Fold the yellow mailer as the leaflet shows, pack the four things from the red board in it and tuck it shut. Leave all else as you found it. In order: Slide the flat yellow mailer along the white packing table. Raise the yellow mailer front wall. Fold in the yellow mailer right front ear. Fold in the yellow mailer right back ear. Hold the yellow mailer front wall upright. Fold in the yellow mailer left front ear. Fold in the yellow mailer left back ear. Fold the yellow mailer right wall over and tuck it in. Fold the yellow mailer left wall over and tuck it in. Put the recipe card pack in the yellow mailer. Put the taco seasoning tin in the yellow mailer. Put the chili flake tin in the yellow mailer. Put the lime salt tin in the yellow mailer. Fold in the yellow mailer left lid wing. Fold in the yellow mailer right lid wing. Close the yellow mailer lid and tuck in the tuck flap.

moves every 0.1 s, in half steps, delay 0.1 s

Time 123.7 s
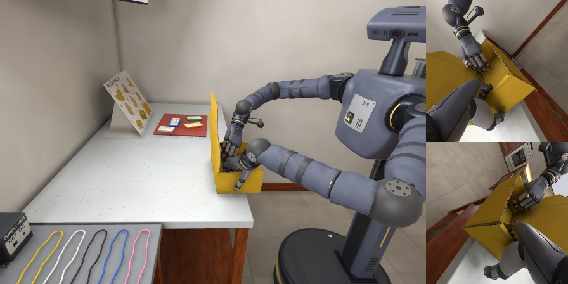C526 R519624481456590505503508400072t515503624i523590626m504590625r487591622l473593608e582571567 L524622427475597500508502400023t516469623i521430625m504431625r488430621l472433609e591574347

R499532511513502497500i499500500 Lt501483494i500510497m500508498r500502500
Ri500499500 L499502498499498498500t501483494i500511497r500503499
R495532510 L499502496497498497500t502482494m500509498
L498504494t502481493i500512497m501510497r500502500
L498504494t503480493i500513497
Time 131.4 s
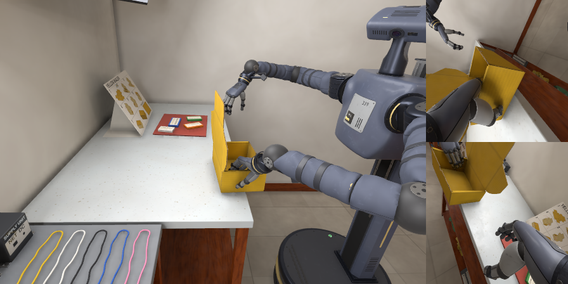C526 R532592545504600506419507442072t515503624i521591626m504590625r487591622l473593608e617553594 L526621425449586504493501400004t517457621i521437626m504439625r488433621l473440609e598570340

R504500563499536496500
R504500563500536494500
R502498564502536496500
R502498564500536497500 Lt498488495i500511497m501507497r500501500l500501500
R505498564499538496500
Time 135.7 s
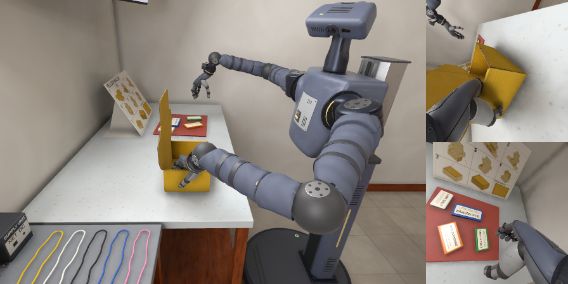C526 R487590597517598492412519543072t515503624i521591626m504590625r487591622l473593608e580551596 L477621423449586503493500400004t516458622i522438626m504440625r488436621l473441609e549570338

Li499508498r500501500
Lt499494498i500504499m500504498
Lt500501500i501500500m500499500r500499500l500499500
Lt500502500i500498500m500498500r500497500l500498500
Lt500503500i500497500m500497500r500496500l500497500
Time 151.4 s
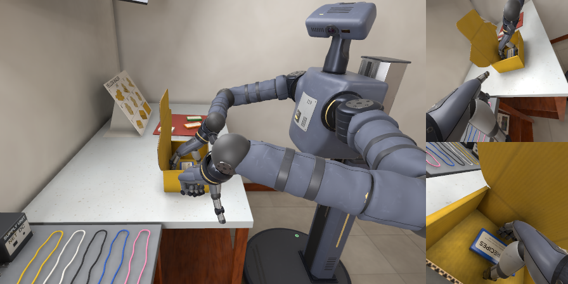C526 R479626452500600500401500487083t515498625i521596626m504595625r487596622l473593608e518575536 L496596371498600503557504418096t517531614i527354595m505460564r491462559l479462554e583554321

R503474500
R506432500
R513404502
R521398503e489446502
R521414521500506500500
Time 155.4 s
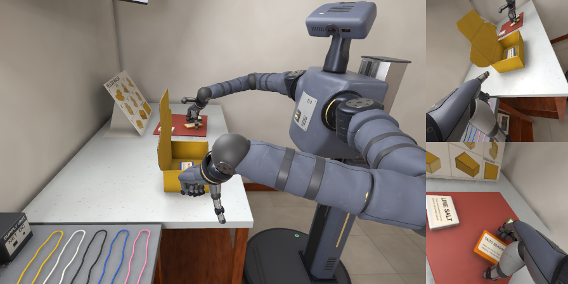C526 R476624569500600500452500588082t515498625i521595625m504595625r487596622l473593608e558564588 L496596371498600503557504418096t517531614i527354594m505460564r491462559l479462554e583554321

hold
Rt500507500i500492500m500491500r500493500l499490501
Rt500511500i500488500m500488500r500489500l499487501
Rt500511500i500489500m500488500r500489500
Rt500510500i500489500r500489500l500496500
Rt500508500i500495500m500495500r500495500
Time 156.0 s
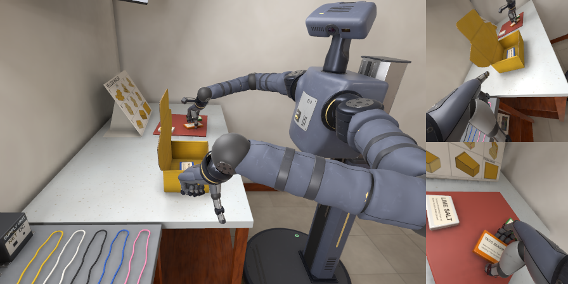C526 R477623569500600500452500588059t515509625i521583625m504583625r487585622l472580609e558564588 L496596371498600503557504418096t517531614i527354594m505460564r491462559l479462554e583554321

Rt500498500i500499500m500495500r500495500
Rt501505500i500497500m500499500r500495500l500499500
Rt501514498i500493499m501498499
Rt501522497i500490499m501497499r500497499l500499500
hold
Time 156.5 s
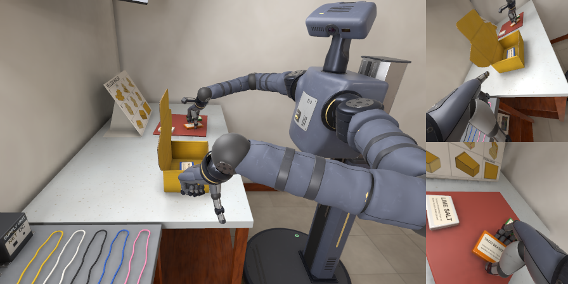C526 R477623569500600500452500588054t516511625i521580625m504580625r487579622l473579609e558564588 L496596371498600503557504418096t517531614i527354594m505460564r491462559l479462554e583554321

Rt500521497i499487498m500493499l500496500
hold
Rr501497500
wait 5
Rt499521497i500488499
hold
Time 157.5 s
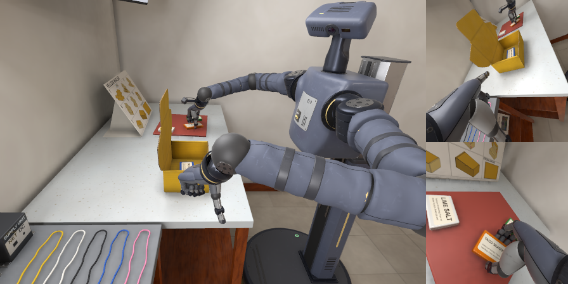C526 R477624570500600500452500588053t516512624i521580625m504580625r488579622l473575609e558564588 L496596371498600503557504418096t517531614i527354594m505460564r491462559l479462554e583554321

R500484500
R500458500
R502430496
R502410487500498500500
R505414466500490500500
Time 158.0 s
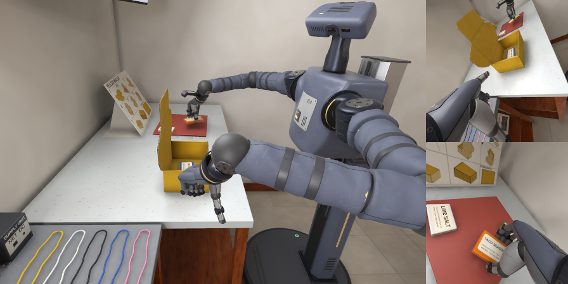C526 R477612569500600500452500588053t515512624i521580626m504580625r488580622l473575609e559562588 L496596371498600503557504418096t517531614i527354594m505460564r491462559l479462554e583554321

R510436436500478500500
R513462412500470500500e483490493
R514482400500468500500e478496490
R516492396499466498500e471500485
R519496396499466498500
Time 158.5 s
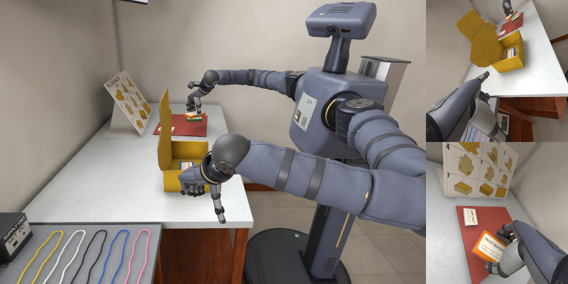C526 R480600548500600500432500573053t515512624i521580626m504580625r488580622l473575609e555558587 L496596371498600503557504418096t517531614i527354594m505460564r491462559l479462554e583554321

R517494398500466500500
R514494398500466500500
R513496396500468500500
R510498396499468498500
R508498396499470498500e447502454
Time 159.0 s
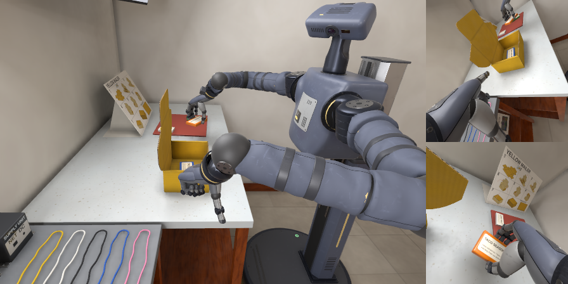C526 R484598519500600501412499548053t515512624i521580626m504580625r488580622l473575609e544561580 L496596371498600503557504418096t517531614i527354594m505460564r491462559l479462554e583555321

R506498394500470500500
R503498394500470500500
R502498395499472498500
R500498397498472501500e452504436
R500500397498472501500e455498433
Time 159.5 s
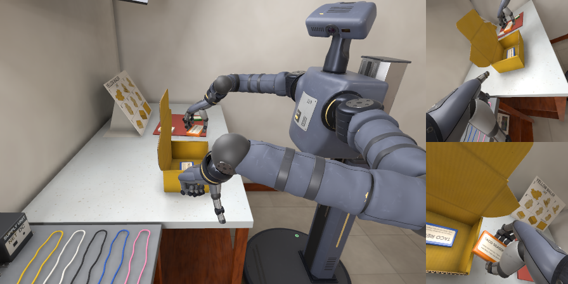C526 R485598489500600501402500522053t515512624i521580626m504580625r488580622l473575609e529562564 L496596371498600503557504418096t517531614i527354594m505460564r491462559l479462554e583554321

R500500397500472500500e458498430
R500500397500472500500e463500429
R499498395498472501500e467502425
R501498394497472500500e471500424
R502498419499478498500
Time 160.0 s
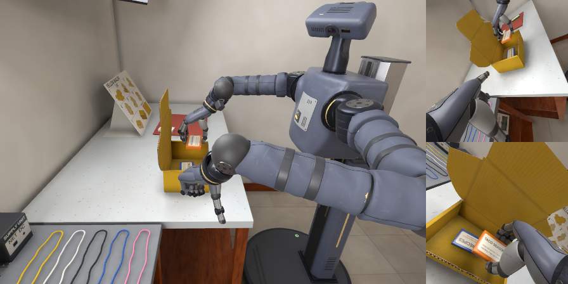C526 R485598457500600500400500492053t515512624i521580626m504580625r488580622l473575609e516562539 L496596371498600503557504418096t517531614i527354594m505460564r491462559l479462554e583554321

R501500465
R502500496498498501500
R501500504
hold
hold
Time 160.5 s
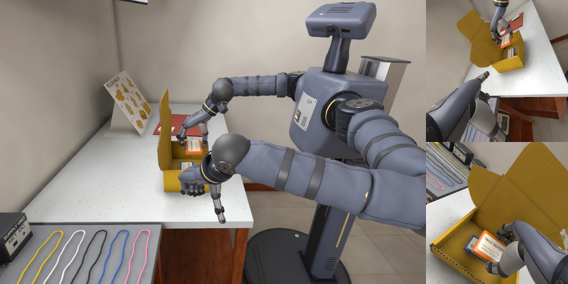C526 R485598453500600500401500487053t515512624i521580626m504580625r488580622l473575609e515562536 L496596371498600503557504418096t517531614i527354594m505460564r491462559l479462554e583554321

R492528499
R483556499
R480566501
R480564501
R484562500e506524500
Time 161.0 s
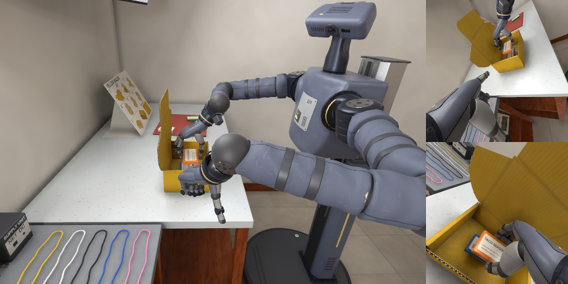C526 R482610452500600500401500487053t515512624i521580626m504580625r488580622l473575609e516567536 L496596371498600503557504418096t517531614i527354594m505460564r491462559l479462554e583554321

R489556499
R494542500
R499528498
R500514500
hold
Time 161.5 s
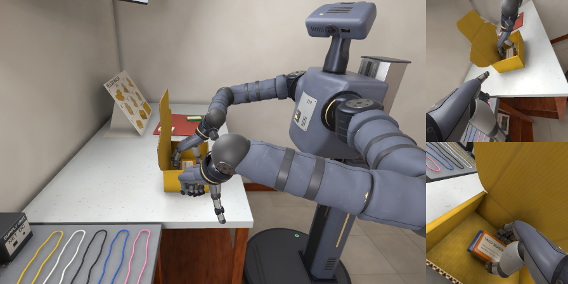C526 R480622452500600500401500487053t515512624i521579626m504580625r488580622l473575609e517573536 L496596371498600503557504418096t517531614i527354594m505460564r491462559l479462554e583554321

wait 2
Rt499511499i500494499m500497499r500499500
Rt501500500i500500501m500499500r500500501
Rt500499500i500502500m500502500r500502500l500502500
Rt500498500i500503500m500503500r500503500l500503500
Rt500497500i500504500m500504500r500504499l500505500
Rt500493500i500508500m500507500r500508500l500511500
Rt500490500i500511500m500511500r500512500l500515499
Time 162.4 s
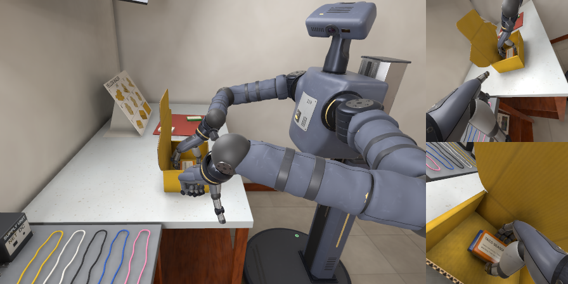C526 R480622452500600500401500487061t515508624i521584626m504584625r488584622l473579609e518574536 L496596371498600503557504418096t517531614i527354594m505460564r491462559l479462554e583554321

hold
Rt500496500
Rl500503499
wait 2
R503476500l500501500
R508432501
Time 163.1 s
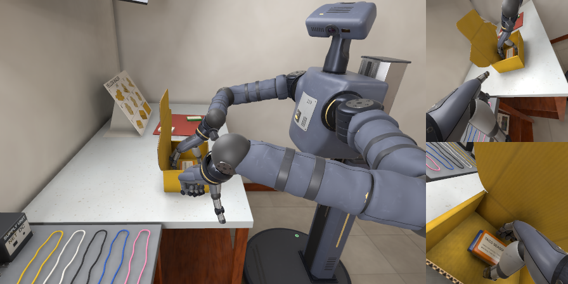C526 R480622452500600500401500487080t515499625i521594626m504594625r488595622l473595607e518574536 L496596371498600503557504418096t517531614i527354594m505460564r491462559l479462554e583554321

R515404505
R525402513500504500500e491448505
R523424539500512500500e500456524
R513460573502524499500e512480548
R504486600502532499500e522494563
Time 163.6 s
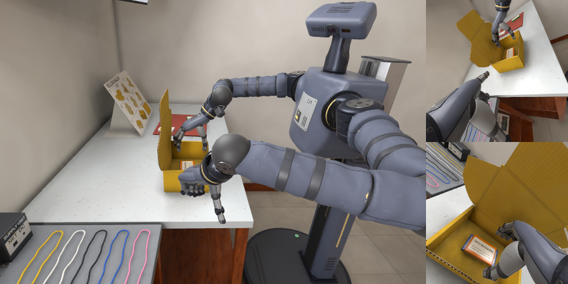C526 R484600456499600500400499492080t515499625i521594626m504594625r488595622l473594607e516563539 L496596370498600503557504418096t517531614i527354594m505460564r491462559l479462554e583554321

R501496608500534500500e530498572
R501498608500536500500e533496569
R501500605502536499500
R502500604502534499500
R501500605502534499500
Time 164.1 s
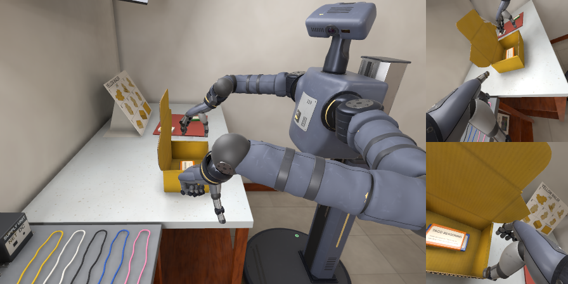C526 R485598485500600500403500524080t515499625i521594626m504594625r488595622l473594607e525562558 L496596371498600503557504418096t517531614i527354594m505460564r491462559l479462554e583555321

R499500606500534500500
R498500605500534500500e548492556
R497500603502532499500e550488555
R495500605502530499500e552488551
R492502604500530500500
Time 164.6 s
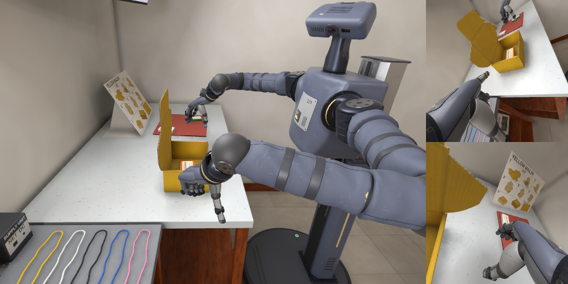C526 R485598514500600500416500554080t515499625i521594626m504594625r488595622l473594607e538561574 L496596371498600503557504418096t517531614i527354594m505460564r491462559l479462554e583554321

R490502604500530500500
R490504604502528499500
R490504604503528500500
R488502603501528502500
R488502603500526500500e538486523
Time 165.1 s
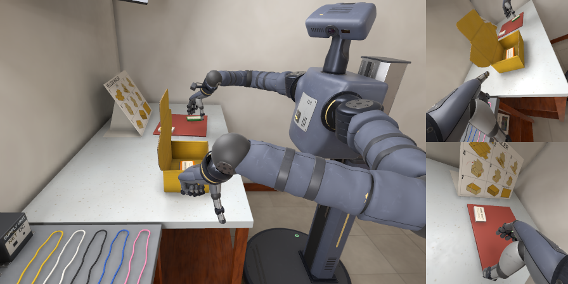C526 R482599543500600500434500575080t515499625i521594626m504594625r488595622l473594607e552560585 L496596371498600503557504418096t517531614i527354594m505460564r491462559l479462554e583555321

R487504604500526500500
R487504604501526502500
R488504603501526502500
R487502604500528500500
R487504604500528500500
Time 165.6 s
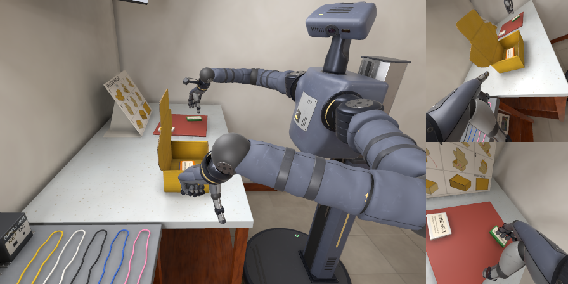C526 R478600575500600500457500590080t515499625i521594626m504594625r488595622l473594607e561558590 L496596371498600503557504418096t517531614i527354594m505460564r491462559l479462554e583554321

R488508603501526502500
R491528587501522502500
R493558562503516500500
R496560535503510500500e495508497
R498530513
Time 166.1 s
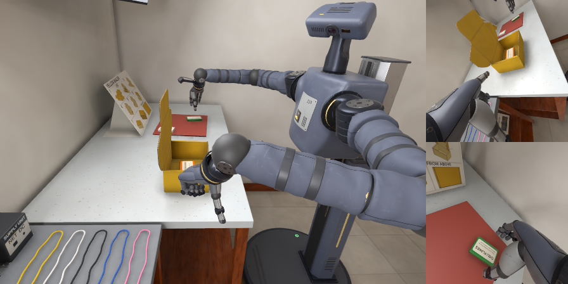C526 R476607597500600500476500597080t515499625i521594626m504594625r488595622l473594607e561559590 L497596371498600503557504418096t517531614i527354594m505460564r491462559l479462554e583554321

hold
hold
R502500499
hold
R500504500i500502500r500499500
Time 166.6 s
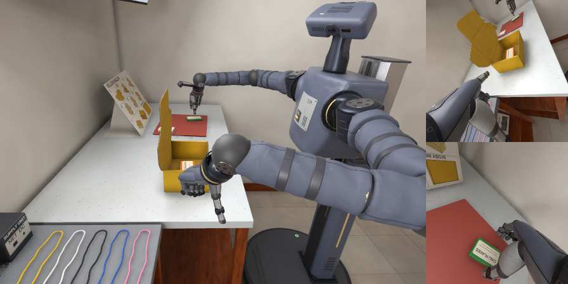C526 R475611599500600500477500597080t515499625i521594626m504594625r488595622l473594607e561559590 L497596371498600503557504418096t517531614i527354594m505460564r491462559l479462554e583554321

R501522502500502500500t500504500i500499500m500498500
R501540502t500501500m500500501
R500542500500502500500t500505500m500498500
R500536500t500498500m500501500
R500530500
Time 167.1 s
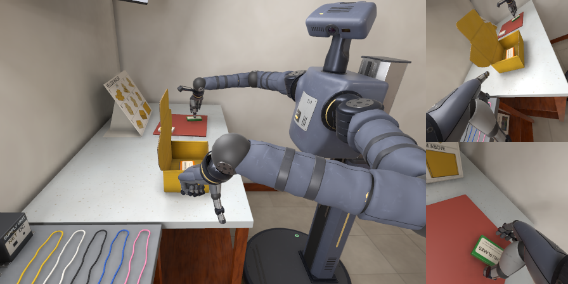C526 R476618599500600500479500598077t515502625i521593626m504593626r488594622l473594607e560561589 L496596371498600503557504418096t517531614i527354594m505460564r491462559l479462554e583554321

R500526500
R500516500
hold
hold
hold
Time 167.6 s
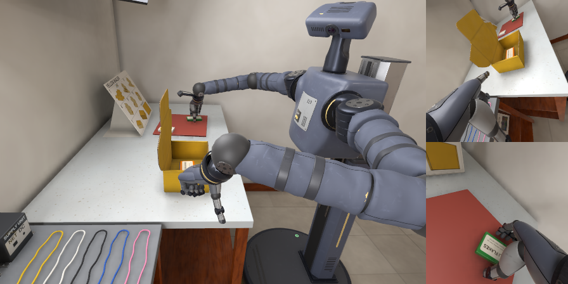C526 R475624599500600500479500598079t515500625i521593626m504594625r488594622l473594607e560563589 L496596371498600503557504418096t517531614i527354594m505460564r491462559l479462554e583554321

Rt500508500i500494500m500492500r500493500l500491502
Rt500511500i500490500m500488500r500489500l500488502
Rt500511500i500490500m500488500r500489500l499487501
Rt500510500i500490500m500489500r500489500l499493499
Rt500509500i500495500m500495500r500495500l499499499
Rt500498500i500495500m500499500r500495500l500499500
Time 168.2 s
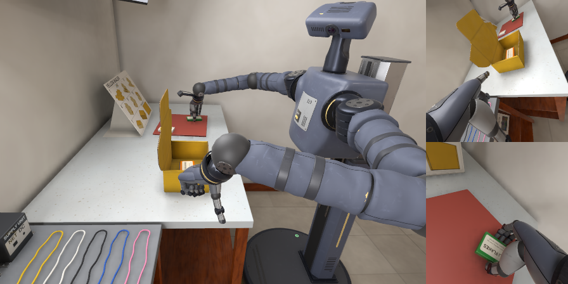C526 R475624599500600500479500598054t515512625i521582626m504580625r488581622l473579610e560563589 L496596371498600503557504418096t517531614i527354594m505460564r491462559l479462554e583554321

Rt500502499i500498499m500499499r500499499l500497500
Rt500510499i500494499m500496499r500498499
Rt501520497i500492499m500495499r500498499
Rt500521497i500491499m500495499r500498500
Rt500521497i500489499m500493499l500498500
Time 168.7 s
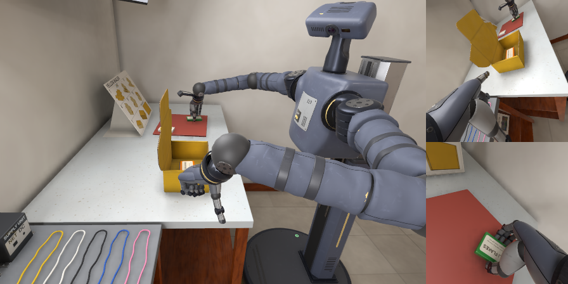C526 R475624599500600500479500598051t516513624i521579625m504579625r488578621l472576609e560563589 L496596371498600503557504418096t517531614i527354594m505460564r491462559l479462554e583554321

Ri500488498m500492499
Rl500498500
Rt500521497
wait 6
R500484500
R500456500
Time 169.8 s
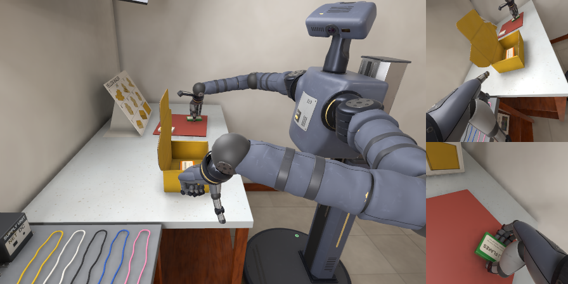C526 R475624599500600500479500598050t516513624i521578625m503578625r487578622l473574609e560563589 L496596371498600503557504418096t517531614i527354594m505460564r491462559l479462554e583554321

R502426496
R503406485500496500500
R506414461499490498500
R509442428499482498500
R511468406500476500500e501490502
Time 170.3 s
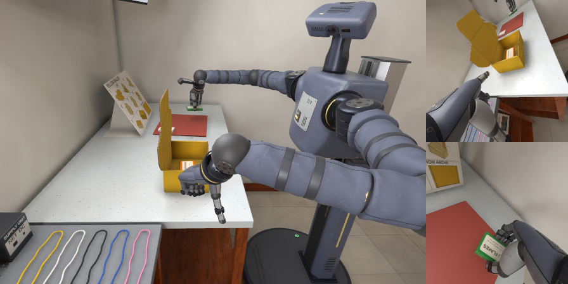C526 R476605595500600500475500597050t516513624i521578625m503578625r487578622l473574609e561559590 L496596371498600503557504418096t517531614i527354594m505460564r491462559l479462554e583554321

R512486395500472500500e497492500
R512494392500472500500
R512496392499472498500
R512498392499472498500
R512498392499472498500
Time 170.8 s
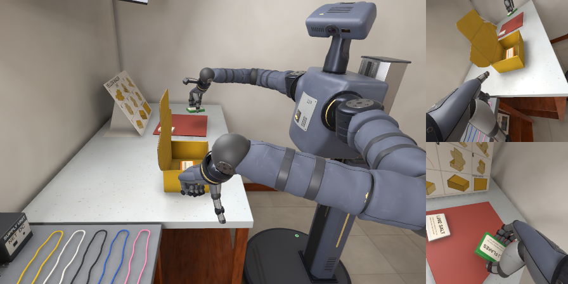C526 R479600566500600501452499588050t516513624i521578625m503578625r487578622l473574609e559558589 L496596371498600503557504418096t517531614i527354594m505460564r491462559l479462554e583554321

R512496392499472498500
R512496392500470500500e461504476
R512496392500470500500e455498473
R512496392499472498500
R511496393499472498500
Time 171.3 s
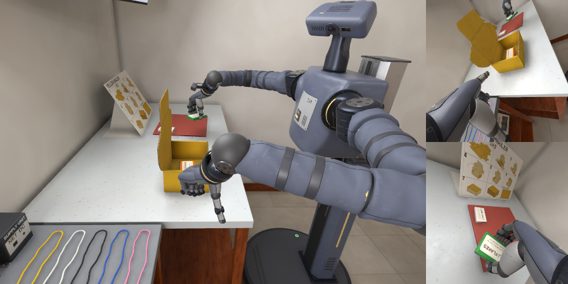C526 R483599536500600501429499571050t516513624i521578625m503578625r487578622l473574609e549559583 L496596371498600503557504418096t517531614i527354594m505460564r491462559l479462554e583554321

R508496393497470500500
R508498393500468500500
R506500391500466500500
R502500390500464500500e449500444
R501500391499464498500
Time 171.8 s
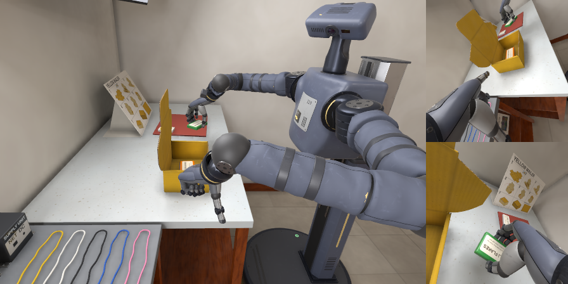C526 R485598506500600501412500547050t516513624i521578625m503578625r487578622l473574609e534562570 L496596371498600503557504418096t517531614i527354594m505460564r491462559l479462554e583555321

R502498392497464500500
R502500392498464501500
R499500392500464500500e461498433
R499498392500464500500e464494428
R501498391498464501500e470498431
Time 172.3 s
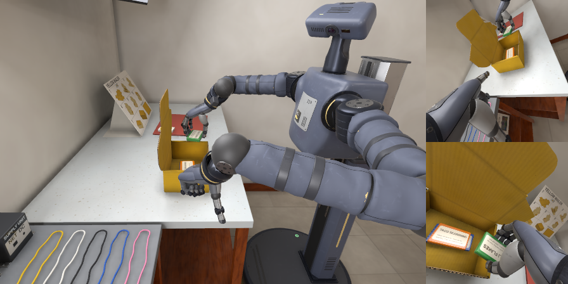C526 R485598476500600501401500514050t516513624i521578625m503578625r487578622l473574609e521562551 L496596371498600503557504418096t517531614i527354594m505460564r491462559l479462554e583554321

R501500391497464500500e474500430
R500500418498472501500t499521497i499489499m501492498
R500500463
hold
hold
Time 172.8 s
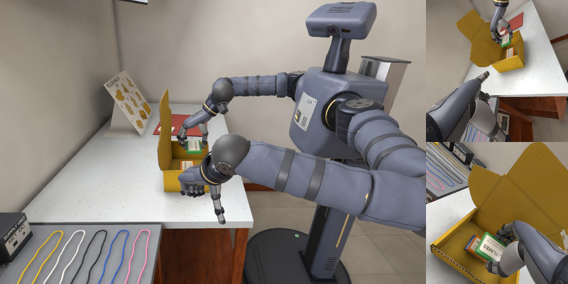C526 R485598452500600501401500487050t515513624i521578626m504578625r487578622l473574609e515562536 L496596370498600503557504418096t517531614i527354594m505460564r491462559l479462554e583554321

hold
hold
R489532499
R479564500
R474576501
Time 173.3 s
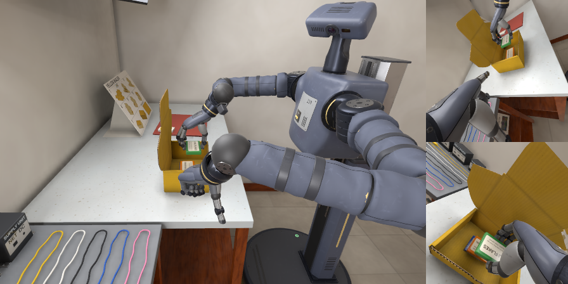C526 R484601452499600500401499487050t515513624i520578626m504578625r487578622l473574609e515564536 L497596370498600503557504418096t517531614i527354594m505460564r491462559l479462554e583554321

R477572501
R487556500e506522500
R496536501
R498516501500500500500t501522496
R500506500
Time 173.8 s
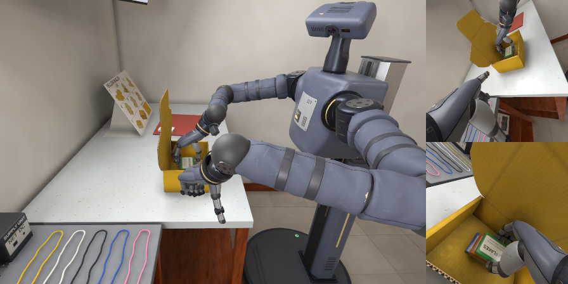C526 R480618452500600500401500488050t515513624i520578626m504578625r487578622l473574609e517572536 L496596371498600503557504418096t517531614i527354594m505460564r491462559l479462554e583554321

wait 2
Rt500511499i500495499m500496499r500499500
Rt500500501i500499500m500499500r500499500
Rt500499500i500502500m500501500r500502500l500502500
Rt500498500i500503500m500503500r500503500l500503500
Rt500497499i500504500m500504500r500505500l500505500
Rt500493500i500508500m500508500r500508500l500512500
Rt500491500i500511500m500511500r500511500l500516498
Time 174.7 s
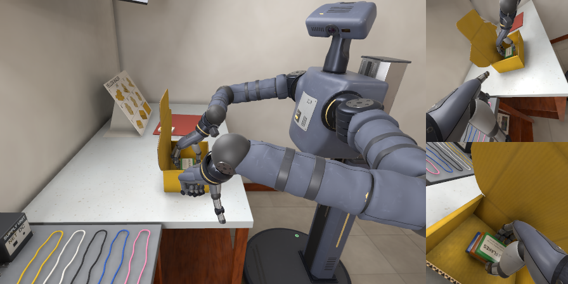C526 R480619452500600500401500487056t515510624i521581626m504581625r487581622l473577609e517572536 L496596371498600503557504418096t517531614i527354594m505460564r491462559l479462554e583554321

Rt500494500i500508500r500508500
hold
Rm500501500l500502500
hold
hold
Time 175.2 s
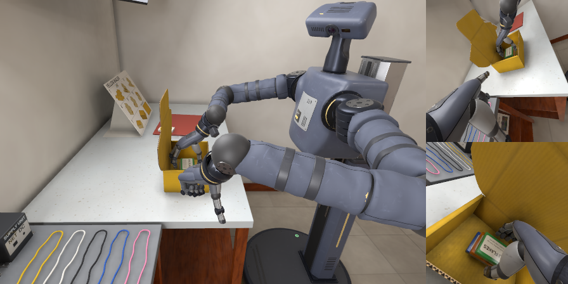C526 R480619452500600500401500487074t515502624i521591626m504591625r487592622l472593607e517572536 L496596371498600503557504418096t517531614i527354594m505460564r491462559l479462554e583554321

R506476500
R511432501
R518410511500504500500
R525416532500510500500e497456521
R523442557500520500500e506466540
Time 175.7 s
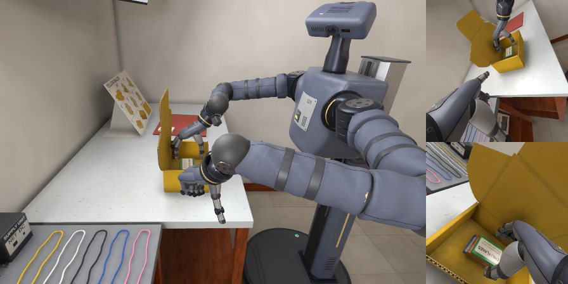C526 R483604454500600500401500490075t515502624i521591626m504591625r487592622l473593608e516564538 L496596370498600503557504418096t517531614i527354594m505460564r491462559l479462554e583554321

R511472583500528500500
R503492601502534499500
R501500605500538497500
R501500602499538498500
R501500602502536499500e535496562
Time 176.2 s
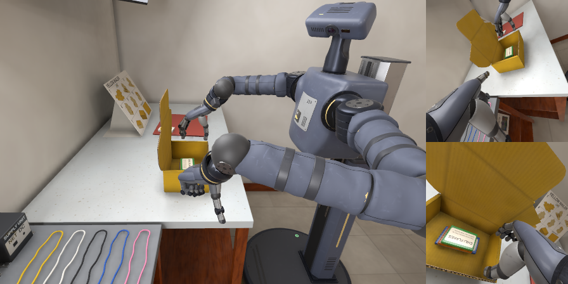C526 R485598479500600499402500520075t515502624i521591626m504591625r487592622l473593608e523564555 L496596371498600503557504418096t517531614i527354594m505460564r491462559l479462554e583554321

R500500603502536499500e537490558
R498500602502536499500e540492558
R495500595502536499500
R487500586501536502500
R477500578501536502500e522490526
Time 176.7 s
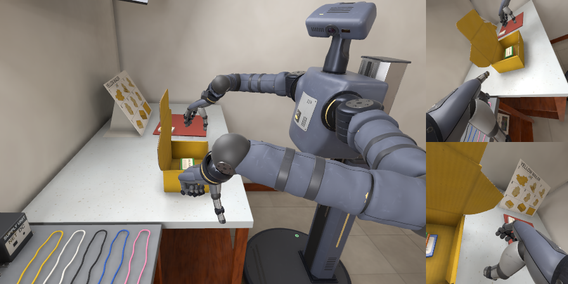C526 R484598504500600500413500549075t515502624i521591626m504591625r487592622l473593608e532562568 L496596371498600503557504418096t517531614i527354594m505460564r491462559l479462554e583554321

R472500572502536499500e514474519
R464502565502536499500e506480510
R459502559500536500500e499496498
R455502555500536500500e492502491
R451504550501536502500e488496489
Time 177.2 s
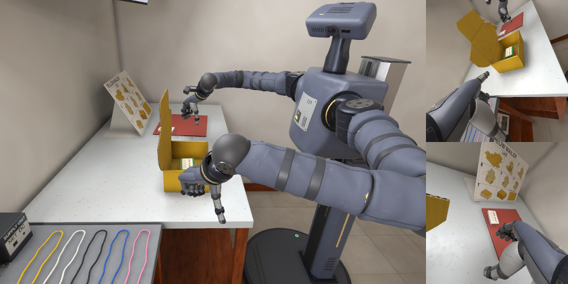C526 R476599523500600500435500576075t515502624i521591626m504591625r487592622l473593608e535559572 L497596371498600503557504418096t517531614i527354594m505460564r491462559l479462554e583554321

R450504546501536502500e481498482 Le501498502
R449502545500536500500
R447504546500536500500
R447504546501536502500
R447502546501536502500
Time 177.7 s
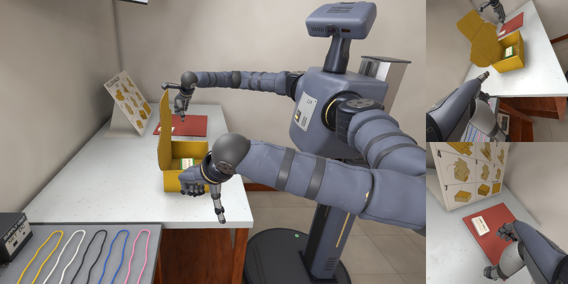C526 R462600537501600499465501594075t515502624i521591626m504591625r487592622l473593608e530559567 L496596371498600503557504418096t517531614i527354594m505460564r491462559l479462554e583554321

R446502544501536502500
R446506544501536502500
R444510546501536502500
R453528541501532502500
R465556530501524502500
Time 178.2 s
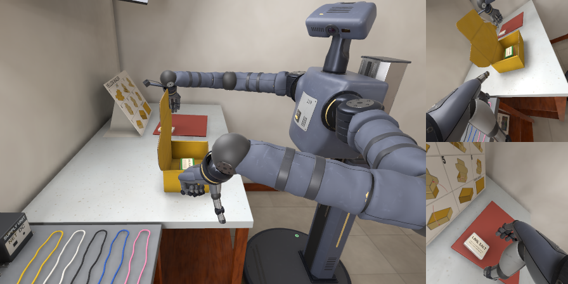C526 R445602551501600499503501600075t515502624i521591626m504591625r487592622l473593608e520558550 L496596371498600503557504418096t517531614i527354594m505460564r491462559l479462554e583554321

R479558518501514502500
R491530508
hold
hold
hold
